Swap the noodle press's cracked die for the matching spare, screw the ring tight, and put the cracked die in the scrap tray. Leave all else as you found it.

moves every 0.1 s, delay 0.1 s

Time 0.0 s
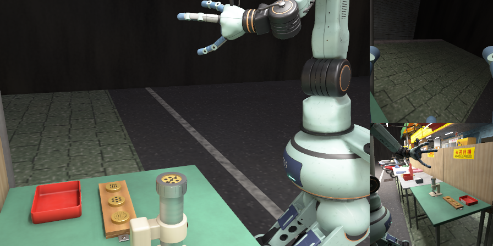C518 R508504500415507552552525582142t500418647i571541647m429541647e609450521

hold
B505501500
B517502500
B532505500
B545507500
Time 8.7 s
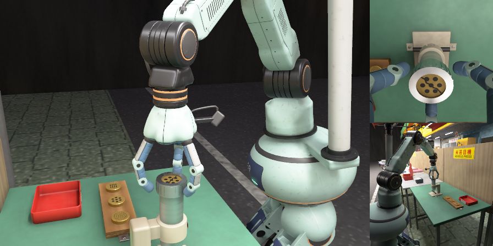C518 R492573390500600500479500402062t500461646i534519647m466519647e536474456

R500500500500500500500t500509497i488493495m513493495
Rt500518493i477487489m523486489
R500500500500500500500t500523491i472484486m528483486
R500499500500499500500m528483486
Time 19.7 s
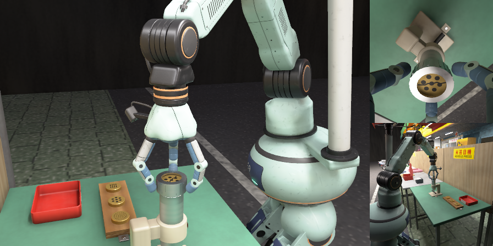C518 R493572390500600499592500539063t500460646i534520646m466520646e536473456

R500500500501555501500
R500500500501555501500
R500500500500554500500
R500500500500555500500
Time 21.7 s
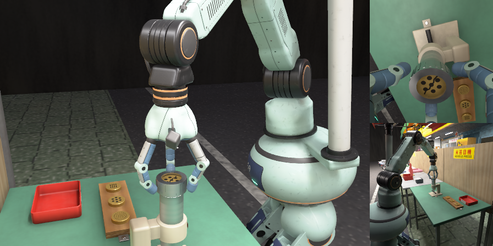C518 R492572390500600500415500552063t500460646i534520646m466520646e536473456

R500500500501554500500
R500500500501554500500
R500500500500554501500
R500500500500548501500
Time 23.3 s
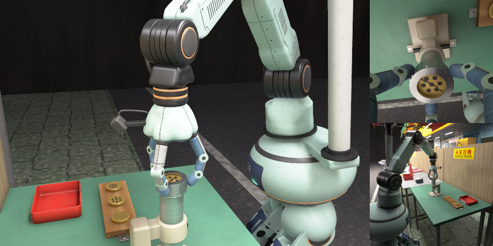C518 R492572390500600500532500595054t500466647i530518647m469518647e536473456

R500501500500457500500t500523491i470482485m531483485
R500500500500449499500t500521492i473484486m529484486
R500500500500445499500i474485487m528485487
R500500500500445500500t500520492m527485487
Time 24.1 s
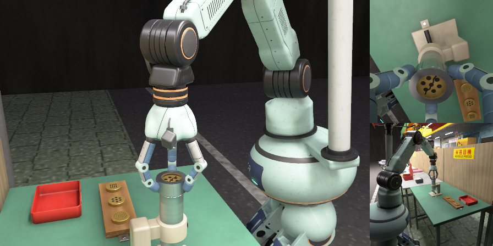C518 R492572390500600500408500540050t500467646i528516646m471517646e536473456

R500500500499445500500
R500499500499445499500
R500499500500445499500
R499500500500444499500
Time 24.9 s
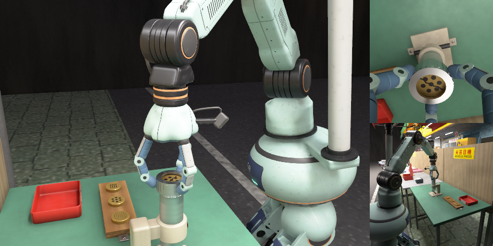C518 R493572390500600500467500406050t500467646i528516646m471517646e536473456

R500499500500445500500
R499499500500445499500
R499499500500444499500
R500499500500444499500
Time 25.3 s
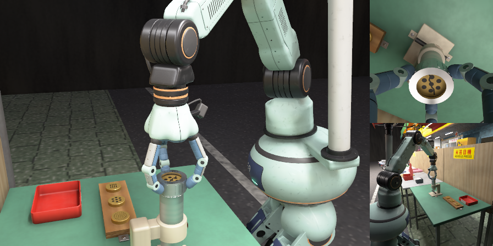C518 R492572390500600500546500411050t500467646i528516646m471517646e536473456

R500499500499445499500i474486487m527486487
R500499499499445500500
R500499499500444500500
R500499499500445500500
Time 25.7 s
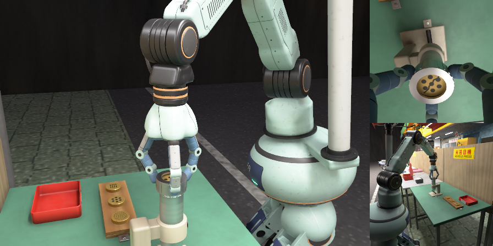C518 R492572390500600500597500474050t500467646i529516646m472517646e536473456

R500499500500445499500
R500499500500446499500i472485486m527485487
R500499500500453500500
R500499500500462500500
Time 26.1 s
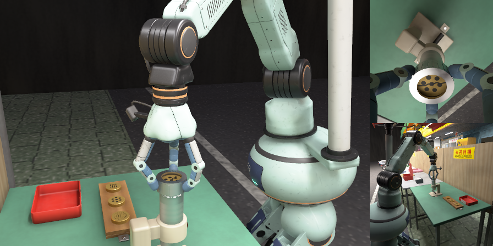C518 R492572390500600500585500552050t500468645i529516646m472517646e536473456

R500499500500478500500
hold
hold
hold
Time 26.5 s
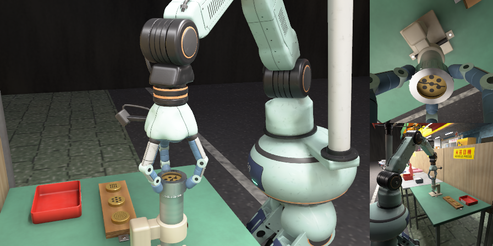C518 R492572390500600500568500573050t500467646i529516646m472517646e536473456

R500499500500499500500t500510497i485492495m515492495
R500499500500498500500t500499500i499500500m501500500
R500499500500500500500t500498500i502501500m498501500
R500499500500504500500t500496500i503502500m497502500
R500500500500517500500i503502500
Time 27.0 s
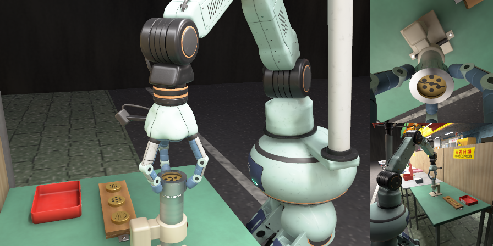C518 R492572390500600500568500574054t500465646i530517646m470518646e536473456

R500500500500531500500i502501500m498501500
R500500500500541500500t500499500i502501500
R500500500501548500500t500498500i502501500m498500500
R500501500501552500500
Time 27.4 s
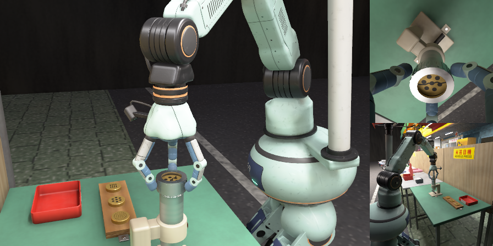C518 R492571390500600500591500541059t500463646i533519646m468520646e536473456

R501501500500551500500
R501500500500551501500t500499501
R500499500501552501500
R500500500501552500500
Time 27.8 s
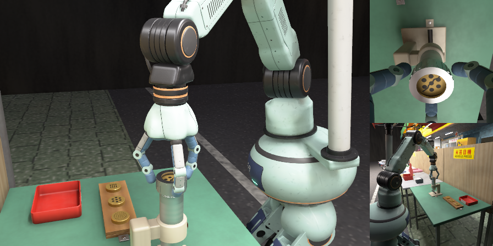C518 R492572390500600500594500466062t500461646i534520646m466519646e536473456

R500500500500551500500
R500500500500552500500
R500500500500552500500
R500500500501552500500
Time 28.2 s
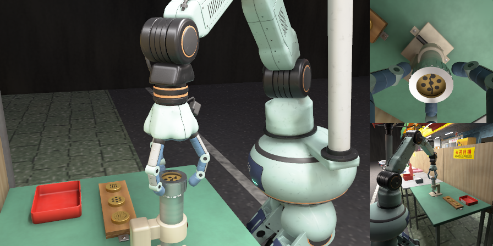C518 R493571390500600500544500410063t500460647i534520646m466519646e536473456

R500500500501552500500
R500500500500551501500
R500500500500552501500
R500500500500551500500
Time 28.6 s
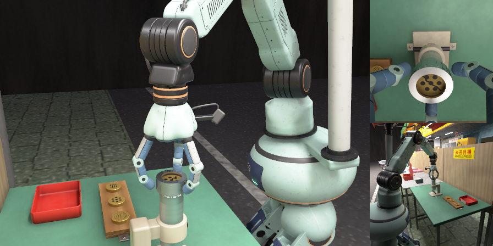C518 R492571390500600500468500405063t500460647i534520646m466519646e536473456

R500500500501552500500
R500500500501551500500
R500500500500551501500
R500500500500552501500
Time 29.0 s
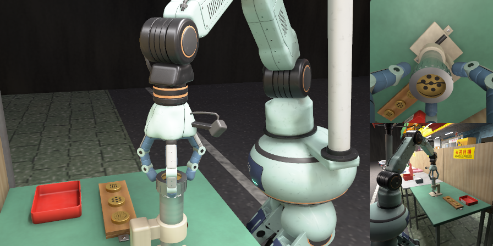C518 R493571390500600500411500454063t500460647i534520646m466519646e536473456

R500500500500552500500
R500500500500552500500
R500500500500552500500
R500500500501552501500
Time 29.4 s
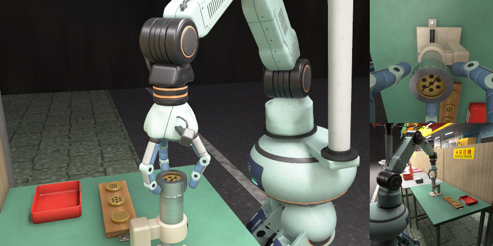C518 R492571390500600500404500529063t500460647i534520646m466519646e536473456

R500500500501552501500
R500500500500551500500
R500500500500551500500
R500500500500546501500
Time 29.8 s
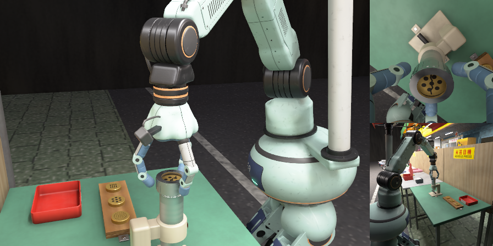C518 R493571390500600500452500587063t500460647i534520646m466519646e536473456

R500500500501539501500
R500500500500523500500
hold
R500500500500501500500
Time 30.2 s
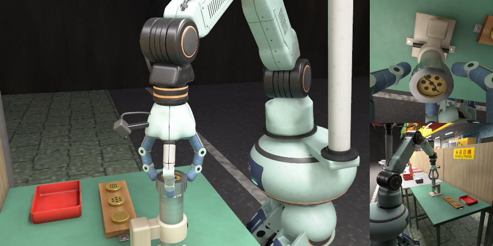C518 R492571390500600500504500600063t500460647i534520646m466519646e536473456

hold
Rt500505500i496498500m504498500
R500500500500499500500
R500500500500498500500t500505500i496498500
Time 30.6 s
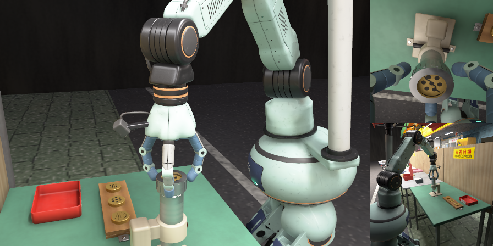C518 R492571390500600500505500600061t500461647i534519646m467519646e536473456

R500501500500499500500t500505500i496498500m504498500
R500501500500499500500t500505500i496498500m499500500
R500500500500486500500t500505499i494496499m506497499
R500500500500470500500t500513495i483490494m517490494
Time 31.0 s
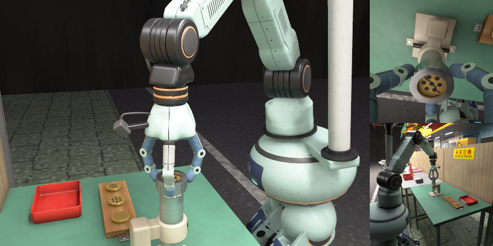C518 R492572390500600500503500600054t500466647i530518647m469518646e536473456

R500500500500458499500t500522491i474484488m528485488
R500500500500451499500
R500500501499448500500t500519493i476485489m525487489
R500499501499448500500t500518493i477486490m524487490
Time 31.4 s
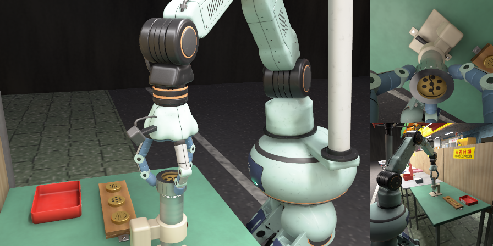C518 R492572390500600500449500586050t500468646i528517646m470517646e536474456

R500499500500448499500i478487490
R499499500500447499500m523488490
R499499500499448499500
R500499500499448499500
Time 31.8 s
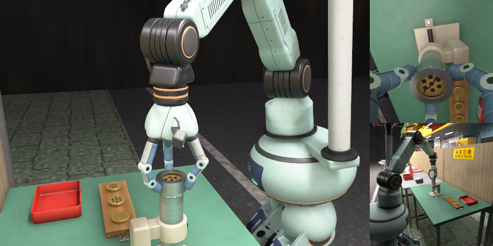C518 R493572390500600500403500524050t500468646i528517646m470516646e536473456

R500499500499448500500
R499499500500448500500
R499499500500448499500
R499499500500448499500
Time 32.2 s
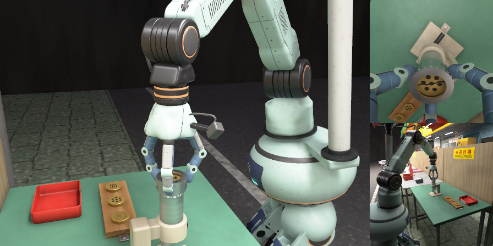C518 R493571390499600500414500449050t500467646i529517646m471516646e536473456

R500499500499448499500
R500499499500448499500
R500498499500448499500
R500498499500449500500
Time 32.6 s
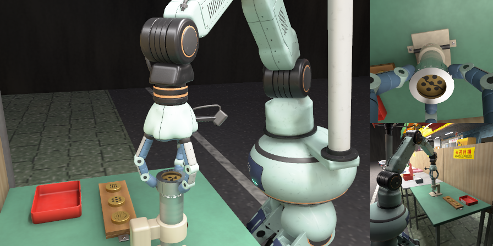C518 R492571390500600500474500403050t500467646i529516646m471516646e536473456

R500498500499447500500
R500498500500447499500i476487490m524489491
R500498500500447499500
R500498499500448499500
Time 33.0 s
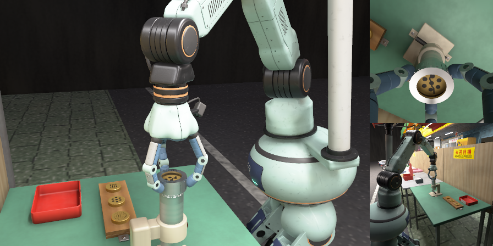C518 R492571390500600500549500413050t500467646i529516646m471516646e536473456

R500498500500448500500
R500498500500448500500
R501498500500447500500
R500498500500448499500i476488489m522488490
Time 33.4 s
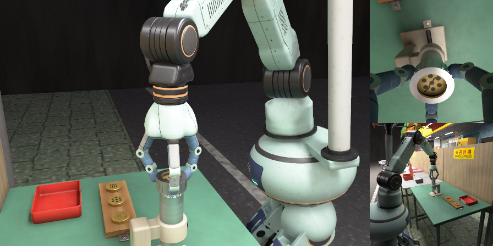C518 R492571390500600500596500472050t500468646i529516646m471517646e536473456

R500499500500455499500
R500500500500462500500
R501500500500478500500
R501500501500492500500
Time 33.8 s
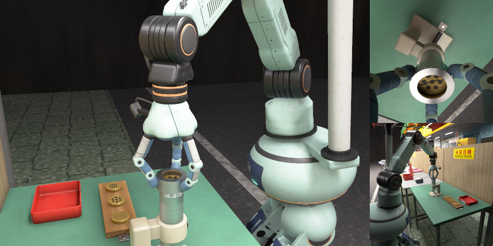C518 R492571390500600500592500539050t500468646i529517646m471517646e536473456

hold
Ri476487489m524487490
R500499500
R500493500
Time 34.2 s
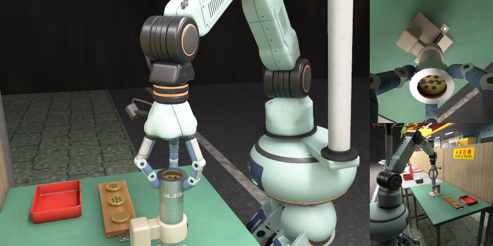C518 R493571390500600500589500545050t500468646i529517646m471517646e536473456

R500487501499500500500
R503480505496499503500
R508478512493498505500
R517492526492497507500
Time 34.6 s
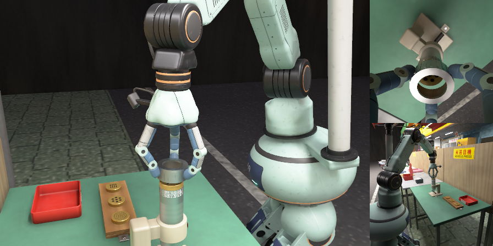C518 R493564391497600496589504546050t500468646i529517646m471517646e538470459

R524510537491496507500
R528522541492496506500
R526528539494496506500
R523536535498495504500
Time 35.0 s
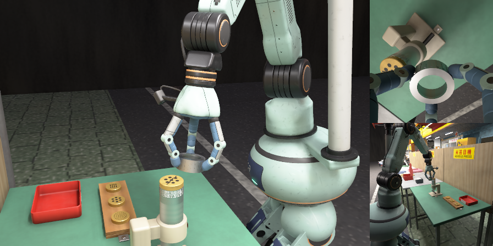C518 R503569406487598484585519550050t500468646i529517646m471517646e547459475

R520541531501495501500
R516545525504495498500
R513548520506496496500
R510549515508496495500
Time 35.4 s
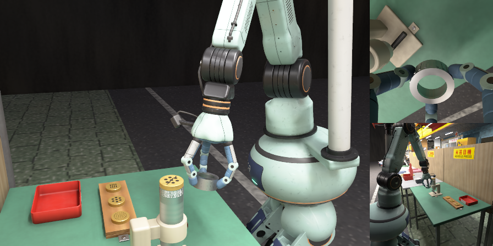C518 R511588418488598485581519556050t500468646i529517646m471517646e547458477

R509549513509496494500
R507548511509496493500i475488489
R505544508508497494500
R503537504505499496500
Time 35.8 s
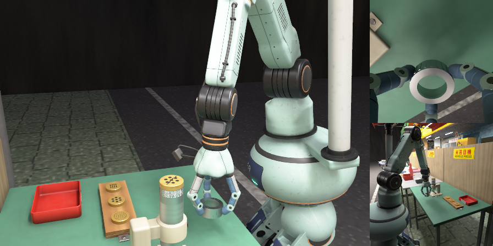C518 R515609424498600497578503562050t500468646i529517646m471517646e537468464

R501526501
R500517500500500500500
R500511501
hold
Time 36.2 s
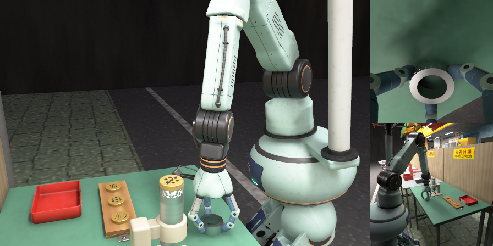C518 R516620425500600500578500563050t500468646i529517646m471517646e531477456

hold
hold
R500501500500499500500t500513496i481491493m519491493
R500501500500498500500t500505499i493497498m507497498
R500500500t500499500i501500500m499500500
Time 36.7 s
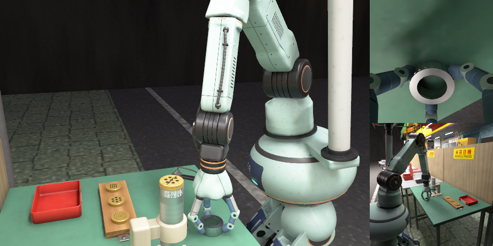C518 R516620425500600500578500563050t500468646i529517646m471517646e531477455

R500499500501501500500t500497500i503501500m497501500
R500494500t500495500i504502500m496502500
R500487500500501500500t500494500i505503500m495503500
R500480500t500495500m497502500
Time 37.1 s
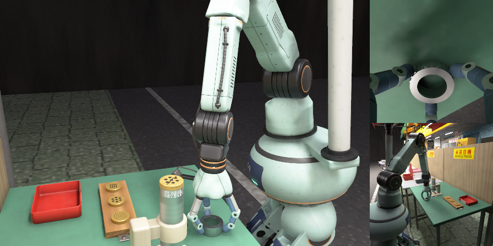C518 R516619425500600501578499563057t500465646i532518646m468518646e531477456

R500474500499500501500i502501500
R498466497496501503500
R496458493493502505500
R494453490492503506500
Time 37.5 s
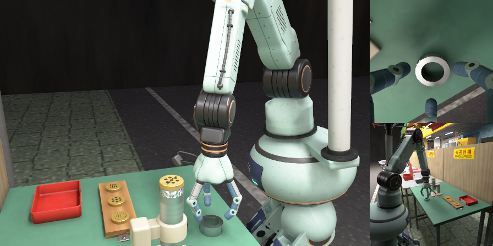C518 R515608424498600498578503562065t500460646i535520646m465520646e536469463

R491451487491504507500
R489453484492505506500
R487454480493505504500
R484457475496504502500
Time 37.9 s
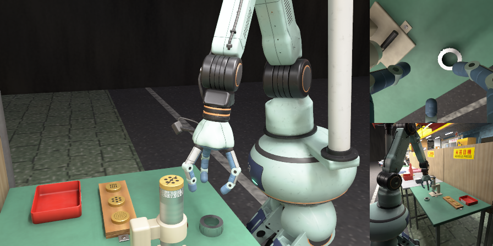C518 R511587418488598485581518556065t500460646i535520646m465520646e547459476

R481460471499504500500
R478466466502505497500
R475471463504505495500
R474478460507504493500
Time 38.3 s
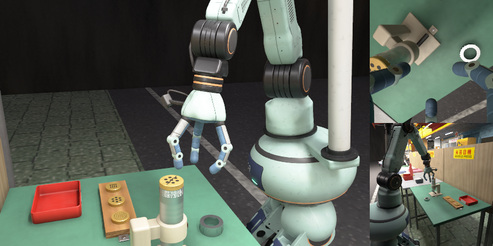C518 R503569406487598484584520550065t500460646i535520646m465520646e548458477

R475487461508503493500
R481505471508503493500
R489521484508503494500
R495523494
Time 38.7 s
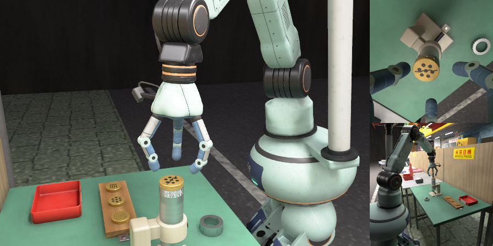C518 R494564391497600496588505547065t500460646i535520646m465520646e539468461

R499516499501501499500
R501507501500500500500
hold
hold
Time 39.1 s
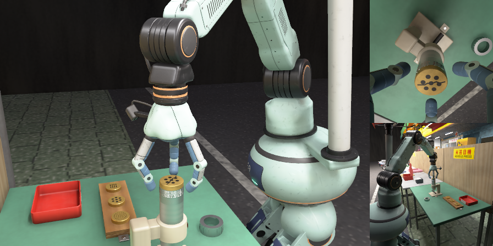C518 R493572390500600500589500545065t500460646i535520646m465520646e536473456

hold
R500500500500499500500t500511500i490494500m510495500
hold
Rt500511500i490494500m510494500
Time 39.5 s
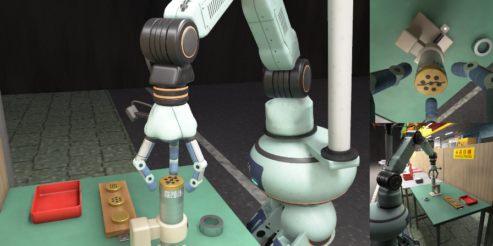C518 R493572390500600500589500546056t500465646i531518647m469518646e536473456

Rt500502500i497498500m502498500
Rt500509497i489493496m511493496
R500500500500499500500t500517493i479488489m521488490
R500500500500500500500t500523490i472484484m527484485
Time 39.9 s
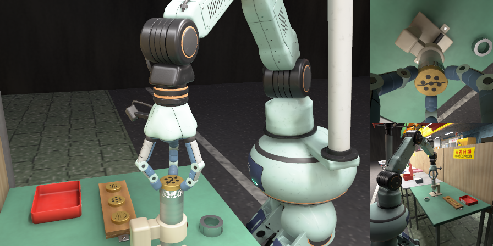C518 R493572390500600500589500546040t500472646i524514646m476514646e536473456

Ri474485485
Rt500521491i475485486
Rm525486486
Rt500520491m524486486
R500499500500501500500i476486487m524486487
R500493500
